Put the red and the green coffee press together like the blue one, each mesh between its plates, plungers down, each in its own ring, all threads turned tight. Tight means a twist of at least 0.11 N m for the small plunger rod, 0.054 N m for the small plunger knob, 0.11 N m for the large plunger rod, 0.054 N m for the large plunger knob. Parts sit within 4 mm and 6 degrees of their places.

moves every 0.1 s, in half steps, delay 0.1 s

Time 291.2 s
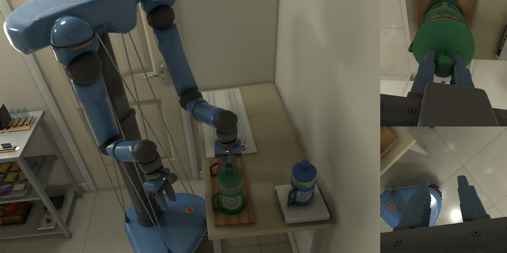C539 R452733428519596478452490413039e392712494 L508730461500600500595500469026e476695531

L500506500501610502500
L500506500501610502500
L501506502500610500500
L499506503500610500500
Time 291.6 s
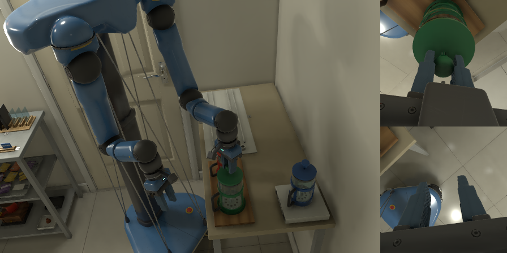C539 R452734428519596478452490413039e392712494 L508730461500600500541500409026e477695531

L500506500500610500500
L500506500502610499500
L500506500502610499500
L501506502500610500500
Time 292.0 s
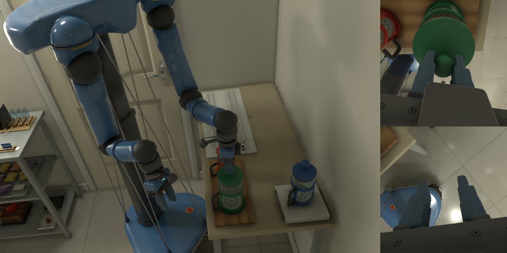C539 R452734428519596478452490413039e392713494 L508730461500600500460500408026e476695531

L501506502501610502500
L500506500502610499500
L500506500502608499500
L500506500500610500500
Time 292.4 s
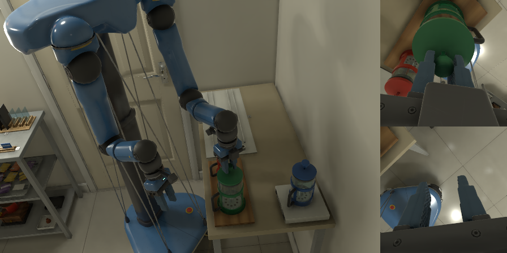C539 R452733428519596478452490413039e392713494 L508730461500600500405500468026e477695531

L501506502500610500500
L500506500500610500500
L500506500502610499500
L498506501502610499500
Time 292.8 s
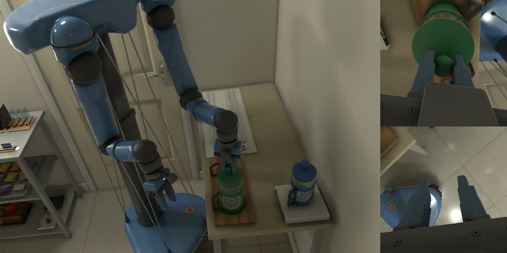C539 R452733428519596478452490413039e392713494 L508730461500600500413500549026e477695531

L498506501500610500500
L500506500500610500500
L500506500500610500500
L498506501500610500500
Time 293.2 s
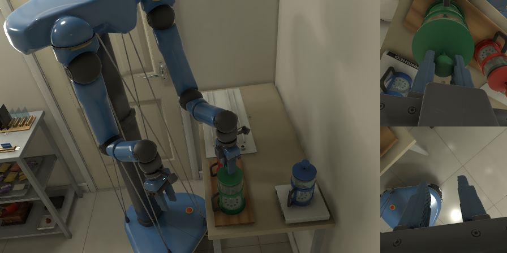C539 R452734428519596478452490413039e392713494 L508730461500600500477500597026e477695531

L498506501500610500500
L498506501500610500500
L498506501500610500500
L498506501501602502510
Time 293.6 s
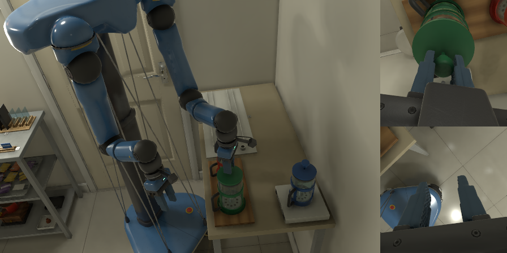C539 R452734428519596478452490413039e392713494 L508730461501600500557500582026e476695531

L498506501501564502500
hold
hold
L500500500500492500500
